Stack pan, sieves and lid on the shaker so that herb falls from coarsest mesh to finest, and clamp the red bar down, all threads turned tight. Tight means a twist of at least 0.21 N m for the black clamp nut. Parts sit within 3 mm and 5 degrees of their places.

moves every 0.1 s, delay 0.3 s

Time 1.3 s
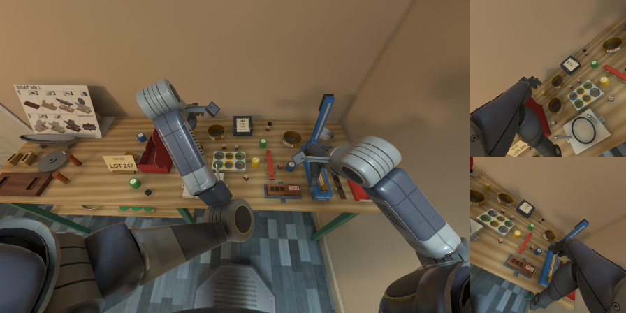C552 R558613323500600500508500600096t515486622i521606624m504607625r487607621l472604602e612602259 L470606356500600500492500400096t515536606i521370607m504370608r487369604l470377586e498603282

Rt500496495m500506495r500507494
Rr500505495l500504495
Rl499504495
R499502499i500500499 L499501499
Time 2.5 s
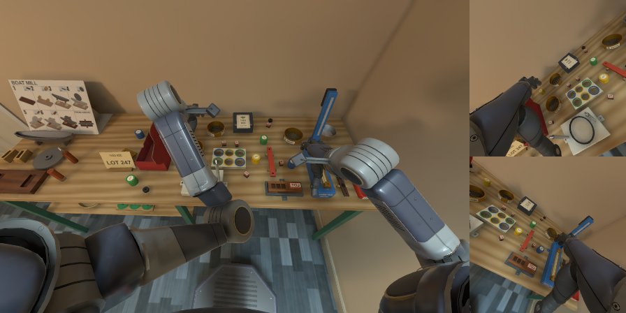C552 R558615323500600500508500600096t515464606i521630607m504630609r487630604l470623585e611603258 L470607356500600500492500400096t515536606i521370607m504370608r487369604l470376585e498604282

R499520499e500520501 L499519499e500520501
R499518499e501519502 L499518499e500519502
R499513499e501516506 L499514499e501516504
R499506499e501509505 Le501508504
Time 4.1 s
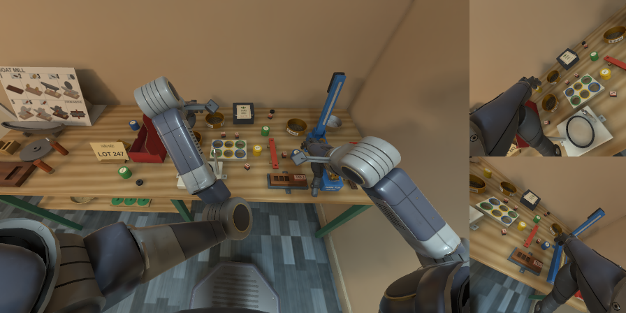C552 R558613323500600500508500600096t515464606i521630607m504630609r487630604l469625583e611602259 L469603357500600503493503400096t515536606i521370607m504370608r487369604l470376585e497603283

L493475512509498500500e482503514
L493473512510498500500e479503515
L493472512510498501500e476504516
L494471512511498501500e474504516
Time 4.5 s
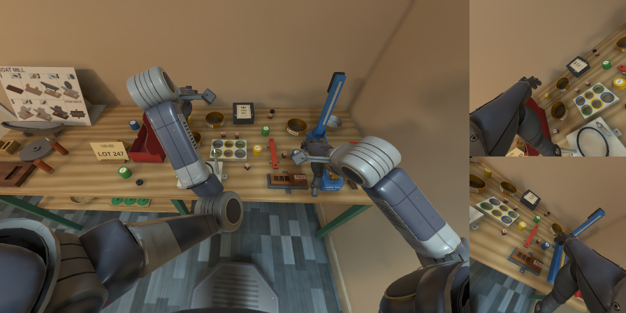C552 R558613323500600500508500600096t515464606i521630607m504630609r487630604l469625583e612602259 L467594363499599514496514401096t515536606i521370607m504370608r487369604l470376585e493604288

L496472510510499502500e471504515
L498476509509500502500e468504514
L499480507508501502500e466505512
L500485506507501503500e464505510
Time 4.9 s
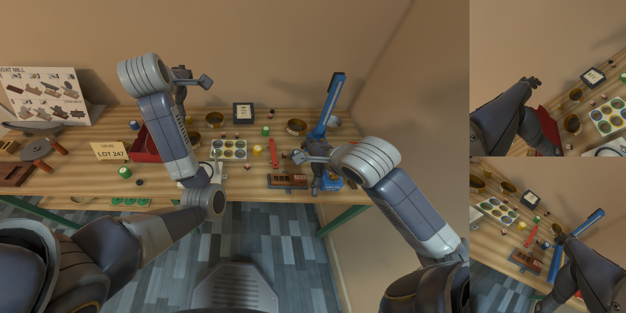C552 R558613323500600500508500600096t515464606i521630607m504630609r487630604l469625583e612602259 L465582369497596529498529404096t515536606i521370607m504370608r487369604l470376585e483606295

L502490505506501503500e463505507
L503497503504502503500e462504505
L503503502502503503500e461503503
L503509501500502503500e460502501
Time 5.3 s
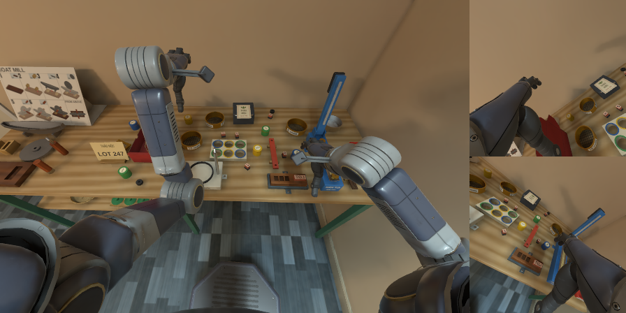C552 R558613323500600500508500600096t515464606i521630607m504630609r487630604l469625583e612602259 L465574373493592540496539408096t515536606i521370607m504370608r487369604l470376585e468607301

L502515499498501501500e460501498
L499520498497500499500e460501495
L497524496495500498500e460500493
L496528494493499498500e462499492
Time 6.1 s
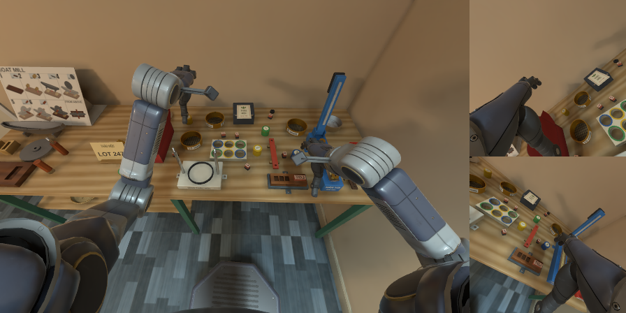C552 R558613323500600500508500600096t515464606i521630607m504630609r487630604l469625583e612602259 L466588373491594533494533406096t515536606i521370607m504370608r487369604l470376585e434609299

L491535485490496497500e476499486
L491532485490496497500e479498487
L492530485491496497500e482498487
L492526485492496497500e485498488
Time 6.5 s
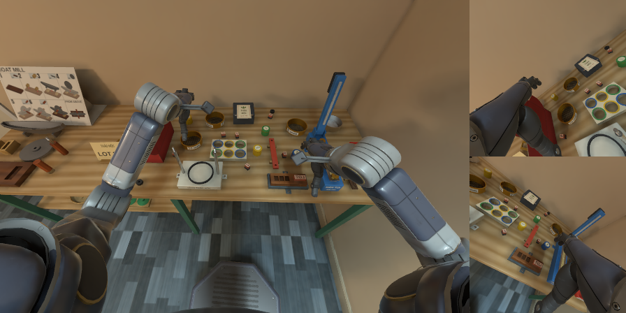C552 R558613323500600500508500600096t515464606i521630607m504630609r487630604l469625583e612602259 L462604367495598519499519402096t515536606i521370607m504370608r487369604l470376585e420609293

L494522486493497497500e488498490
L495517489494497498500e491498493
L496512491495498499500e494498495
L497508494497499499500e496499497
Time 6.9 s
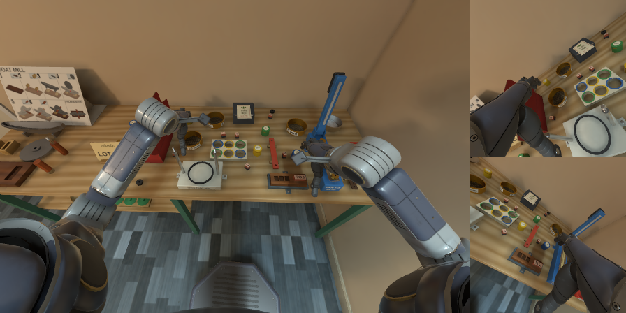C552 R558613323500600500508500600096t515464606i521630607m504630609r487630604l469625583e612602259 L459617361498600506506506400096t515536606i521370607m504370608r487369604l470376585e412609287

hold
L500500498
hold
hold
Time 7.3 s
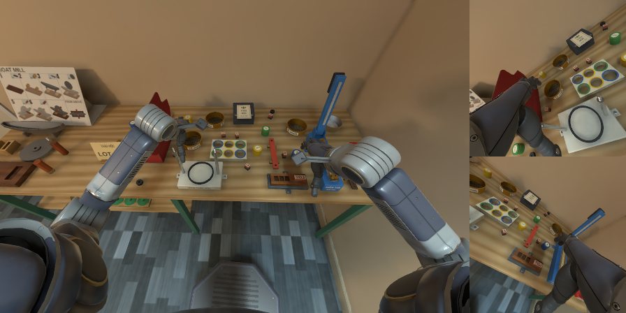C552 R558613323500600500508500600096t515464606i521630607m504630609r487630604l469625583e612602259 L458622358500600500509500400096t515536606i521370607m504370608r487369604l470376585e409608284

hold
hold
hold
L499499498
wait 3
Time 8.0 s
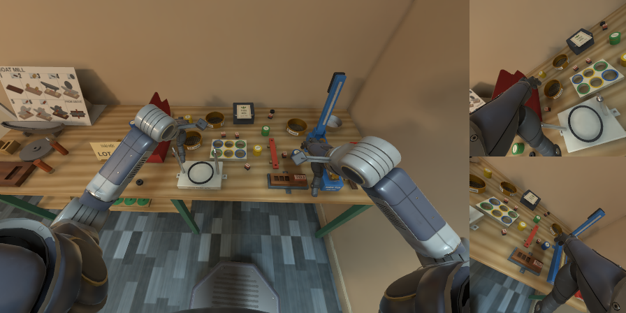C552 R558613323500600500508500600096t515464606i521630607m504630609r487630604l469625583e612602259 L458622357500600500509500400096t515536606i521370607m504370608r487369604l470376585e409608284

R500499499500498500500t500507506i500492507m500495504r500492507l502494508 L500497499500497500500t500493506i500509507m500509507r500509507l502505506
R500498499500495500500t500510509i500490509r500490509l502492509 L500495499500493500500t500492508i500502501m500501501r500506505l501503504
R500497499500491500500t500506506i500495504m500495504r500496504l501497504 L500492499500489500500t500490507i500505503m500503501r500506505l501503503
R500496499501488500500t500501501i500496503m500495504r500496503l501497503 L500489499500486500500t500499501i500504503m500505504r500504504l501503503
R500495499501486500500t500500499m500495504 L500487500500484500500t501500500i500503503m500504504r500504503
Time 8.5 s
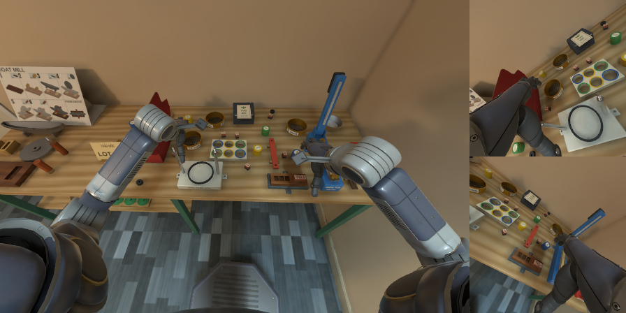C552 R558613323500600500507500600096t515465608i521628608m504629609r487629606l470624585e612602259 L457621357500600500511500401096t515535607i521372609m504371610r487371606l470378587e409608284

R500495499500485500500t500501500 L500487499500483501500t500501500i500502503m500504504r500503502
R500495499500484500500t500502501m500498502 L500487499500482501500t500498501i500503502m500503502
R500495499500484500500 L500487499500482500500t500497501i500501500m500501500
R500496499500485500500i500498501e505494495 L500487499500483500500t500488506i500507504m500505502e507485519
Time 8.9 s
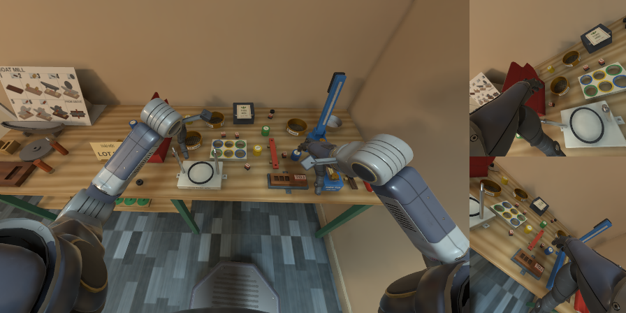C552 R558612323500600500490500600096t515471613i521621615m504622615r487621613l472618592e613602256 L457617357500600500530500405096t515528613i521378613m504377615r487378612l471382592e412606290

R500496499500487500500t500505503i500495502m500497501 L501488499500485500500t500500501i500501501m500501501e492468521
R500497499500491500500t500501501i500500501m500499500 L500491499500488500500t500494503i500502501m500502501e484461519
R499498499500494500500i500502499 L498494499499492500500t500505497i500498499m500498500e486466513
R499498498m500501499 L498497499499496500500m500499500e493481506
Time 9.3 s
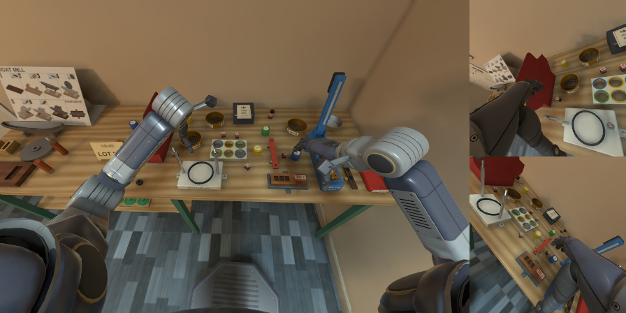C552 R558610323500600500467500594096t515473614i521619616m504620617r487620613l472617592e615600253 L458612357500600500554500416096t515524616i521381615m504380616r487380613l472383593e416602298

R499499498501499501500 Le498494502
Rm500501500
R500500499500500500500
hold
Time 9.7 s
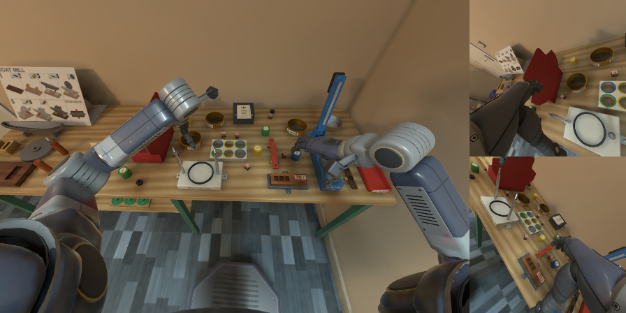C552 R558609323501600500458500591096t515475615i521619616m504619617r487620613l472617592e616599253 L457609357500600500565500424096t515524616i521381616m504380617r487380613l472383593e411589303

B504499500
B512497501
B522495502
B530493503
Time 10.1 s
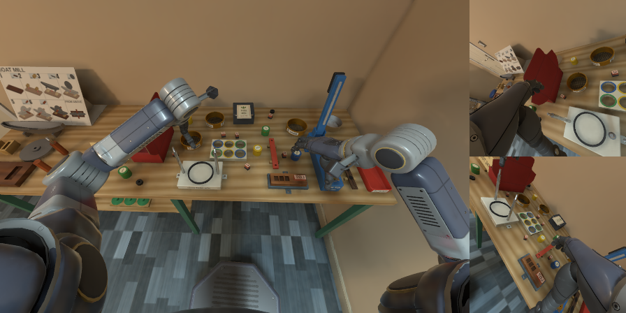C552 R558609323500600500457500590096t515475615i521620615m504620617r487620613l472617592e616599252 L457609357500600500565500424096t515526615i521381616m504380617r487380613l472383593e411588304

R501501503 B537491503
B543489504
B548488504
B552487504
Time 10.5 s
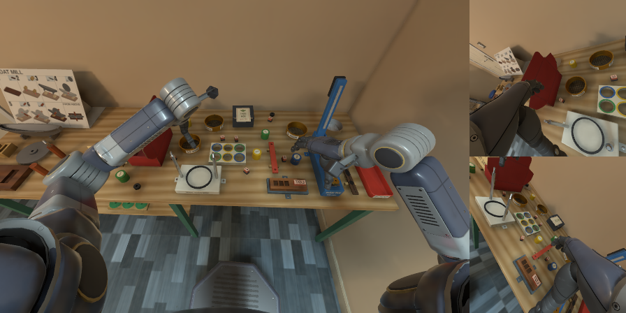C552 R558609324500600501457499590096t515475615i521620615m504620617r487620613l472617592e616599254 L458609358500600500565500424096t515526615i521381616m504380617r487380613l472383593e412588305

B555487505
B556487505
B555487505
B553487504
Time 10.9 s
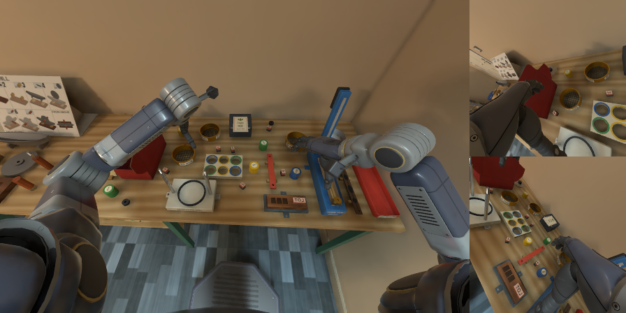C552 R558609323500600500457500590096t515475615i521620615m504620617r487620613l472617592e616599253 L458609357500600500565500424096t515526615i521381616m504380617r487380613l472383593e411588304

B550488504
B546489504
B540490504
B534492503
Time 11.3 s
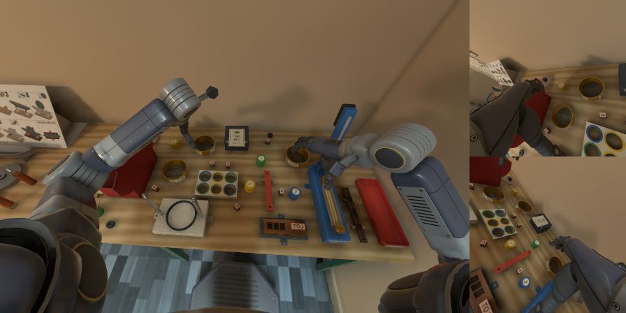C553 R558609323500600500457500590096t515475615i521620615m504620617r487620613l472617592e616599252 L457609357500600499565500424096t515526615i521381616m504380617r487380613l472383593e411588303

B526494502
B517496501
B508497501
hold
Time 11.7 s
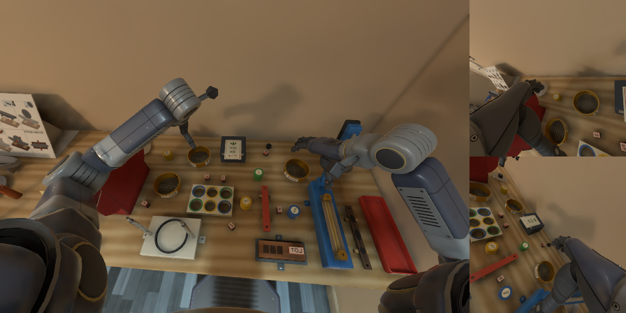C553 R558609322500600500457500590096t515475615i521620615m504620617r487620613l472617592e616599251 L457609357500600499565500424096t515526615i521381616m504380617r487380613l472383593e411588302

hold
hold
hold
hold
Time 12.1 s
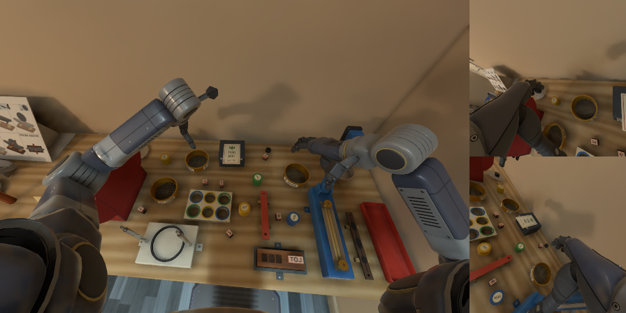C553 R558609322500600500457500590096t515475615i521620615m504620617r487620613l472617592e616599251 L457609356500600499565500424096t515526615i521381616m504380617r487380613l472383593e411588303

hold
hold
hold
R500490498 L500507501
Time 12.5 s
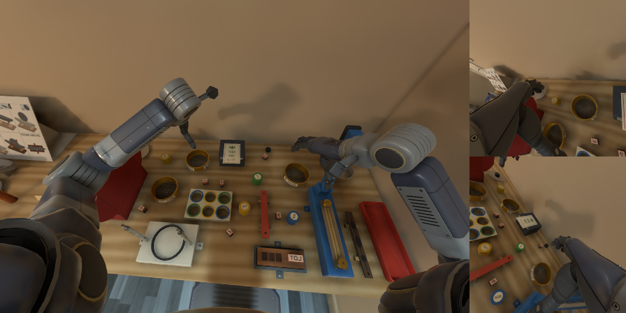C552 R558609323500600500457500590096t515475615i521620615m504620617r487620613l472617592e616599253 L457609357500600499565500424096t515526615i521381616m504380617r487380613l472383593e411588303

R501479500 L500517506
R505467503 L500530511
R511458506 L500539514
R522457512 L500545516e503515492
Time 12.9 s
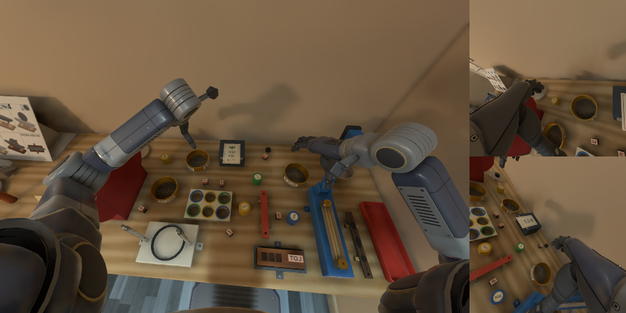C552 R558607323500600500457500590096t515475615i521620615m504620617r487620613l472617592e616598253 L458610358500600500565500424096t515526615i521381616m504380617r487380613l472383593e411589303

R532463517 L500547516e504513493
R541473521 L501549516e507514495
R546482524 L501549517e509514496
R548487525 L501546517e511512498
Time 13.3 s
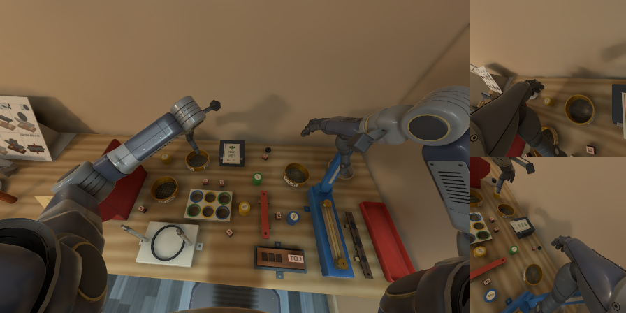C552 R563591326500600501458500591096t515475615i521620615m504620617r487620613l472617592e621587261 L458626364500600499565499424096t515526615i521381616m504380617r487380613l472383593e413595300

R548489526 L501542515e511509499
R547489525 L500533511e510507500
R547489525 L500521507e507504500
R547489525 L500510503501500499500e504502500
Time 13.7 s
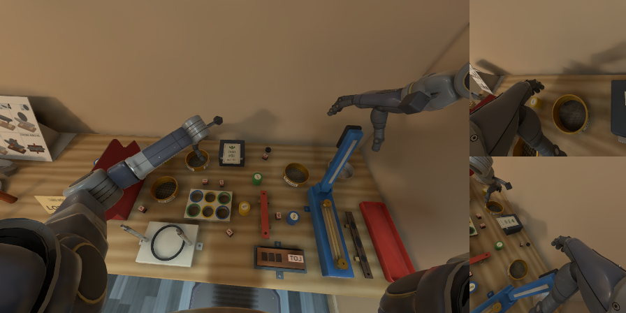C552 R583582336500600500457500590096t515475615i521620615m504620617r487620613l472617592e623580261 L458647371500600499565499424096t515526615i521381616m504380617r487380613l472383593e416601299

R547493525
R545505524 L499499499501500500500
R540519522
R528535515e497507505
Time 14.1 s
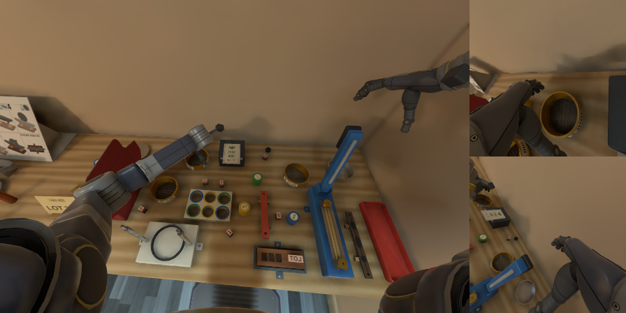C552 R604578348499600500457500590096t515475615i521620615m504620617r487620613l472617592e624573265 L458658375500600499565499424096t515526615i521381616m504380617r487380613l472383593e419603298

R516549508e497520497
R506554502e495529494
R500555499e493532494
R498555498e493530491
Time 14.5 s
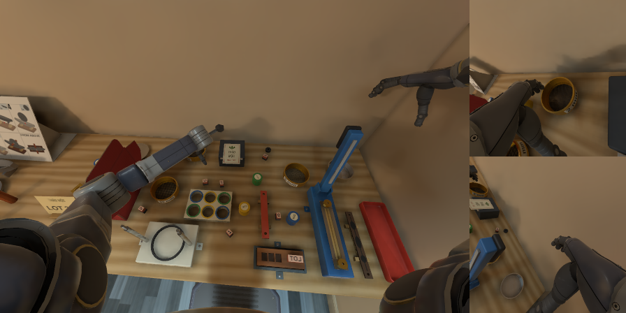C552 R621585357499600500457500590096t515475615i521620615m504620617r487620613l472617592e622572269 L458658375500600500565500424096t515526615i521381616m504380617r487380613l472383593e419603298

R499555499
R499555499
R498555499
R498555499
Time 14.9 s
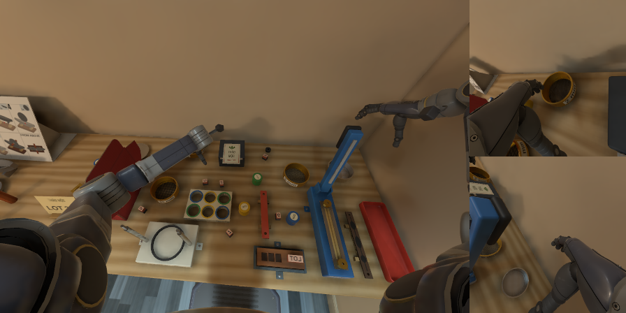C552 R622610358500600500457500590096t515475615i521620615m504620617r487620613l472617592e620585265 L458658375500600500565500424096t515526615i521381616m504380617r487380613l472383593e419603298

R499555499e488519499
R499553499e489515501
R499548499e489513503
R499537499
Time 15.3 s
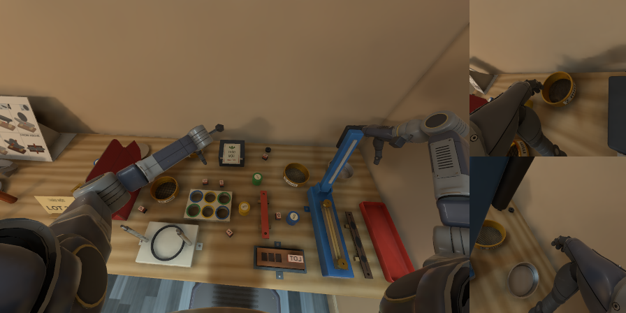C552 R622634358500600500457500590096t515475615i521620615m504620617r487620613l472617592e614596263 L458658375500600500565500424096t515526615i521381616m504380617r487380613l472383593e419603298

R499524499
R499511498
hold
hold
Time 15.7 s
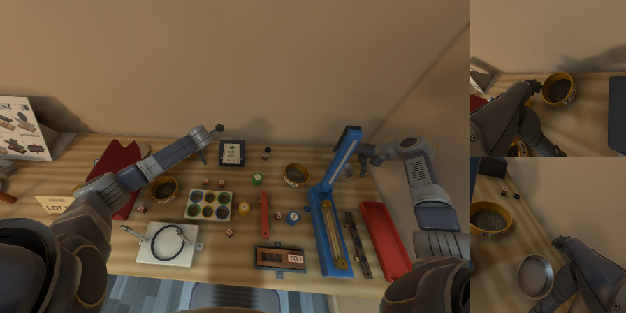C552 R622655358500600500457500590096t515475615i521620615m504620617r487620613l472617592e610602263 L458658375500600500565500424096t515526615i521381616m504380617r487380613l472383593e419603298

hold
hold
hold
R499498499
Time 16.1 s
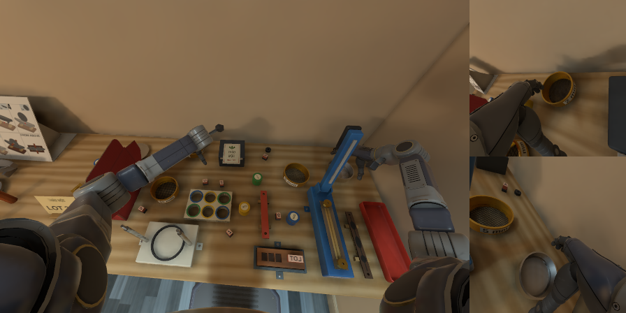C552 R622658358500600500457500590096t515475615i521620615m504620617r487620613l472617592e609603263 L458658375500600500565500424096t515526615i521381616m504380617r487380613l472383593e419603298

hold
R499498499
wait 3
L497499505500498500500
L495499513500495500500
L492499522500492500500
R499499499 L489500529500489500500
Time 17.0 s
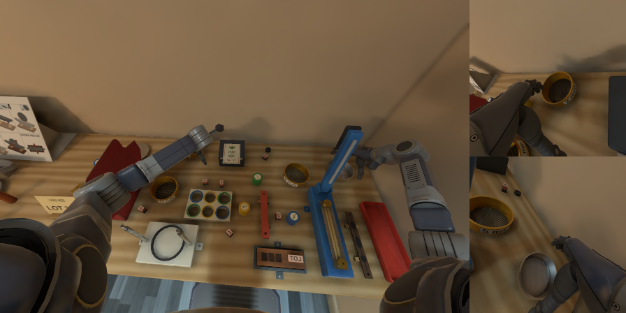C552 R622658358500600500457500590096t515475615i521620615m504620617r487620613l472617592e609603263 L458658375500600500565500424096t515526615i521381616m504380617r487380613l472383593e419603298

L489500532500488500500
L489499531501488500500
L491499523501491500500
L493499515501494500500
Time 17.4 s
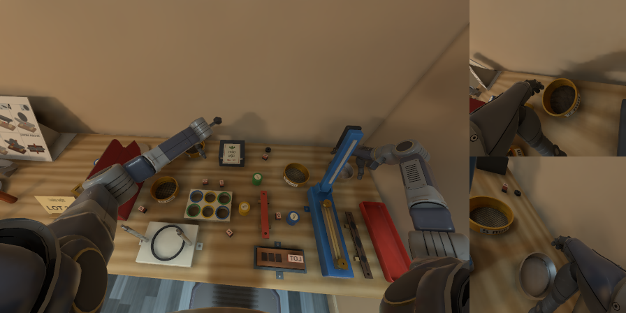C552 R622658358500600500457500590096t515475615i521620615m504620617r487620613l472617592e609603263 L455658384500600500573500432096t515526615i521381616m504380617r487380613l472383593e425600304

L496499507
hold
hold
L499499499500500500500
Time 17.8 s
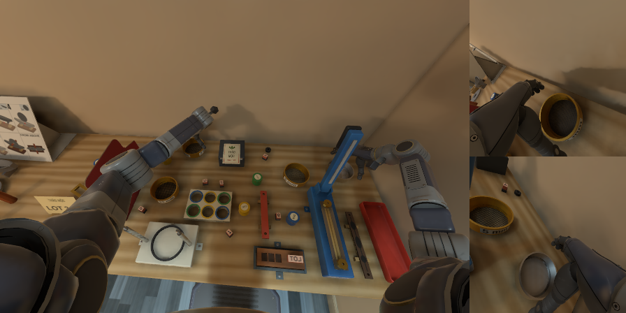C553 R622658358500600500457500590096t515475615i521620615m504620617r487620613l472617592e609603263 L451658395500600500582500442096t515526615i521381616m504380617r487380613l472383593e435594311

hold
R500503500t500502501m500499500r500498501l500498502 L499502499t500498501m500501500r500502502l500502502
R501509502t500508504i500497502m500497501 L499509498t500492504i500503502m500503501
R500514503t500502501i500499500m500499500 L499514498t500498501i500501500m500501500
R500516501t500507503i500496502m500498501 L499516498t500492504i500504502m500503501
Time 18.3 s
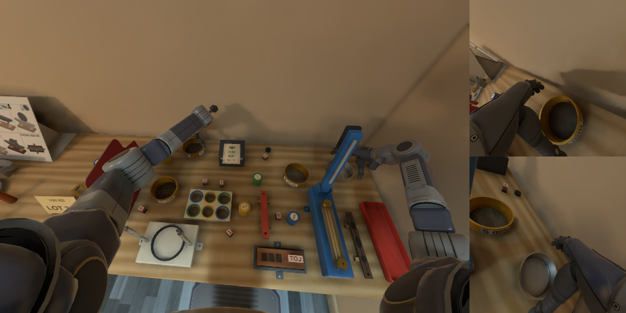C552 R622658358500600500457500590096t515475615i521620615m504620617r487620613l472617592e609603263 L451658396500600500582500443096t515526615i521381616m504380617r487380613l472383593e436594311

R499515499t501513504i500493502m500496501 L499515499t500503499i500500501m500500501
R499513499500500500500t501515505i500493503 L499513499t500498501i500501501
R499511499t500492497i500503500m500501501 L500511498t500504498i500498499m500498500
R499508499t500493498i500505499m500502500r500496503l500496503 L499509498t500503499i500499500m500499500
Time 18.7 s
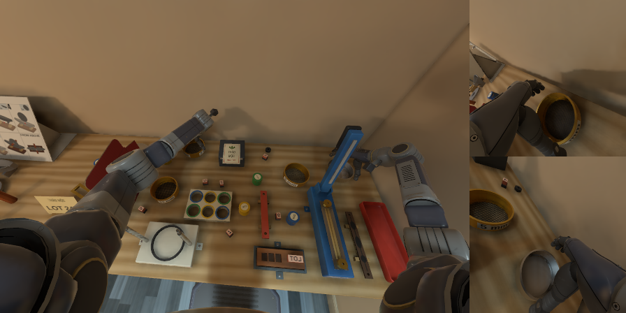C552 R623664359500600500457500590096t515479618i521617616m504618617r487619614l472615594e608604266 L451664396500600500582500443096t515521617i521383617m504382618r488382615l472385594e438596311

R499507499t500487495i500504499m500502500r500500501l500500499 L499507499i500499500
R499504499t500494497r500501500l500501499 L499505499
R499502499m500501500 L500503499m500501500
hold
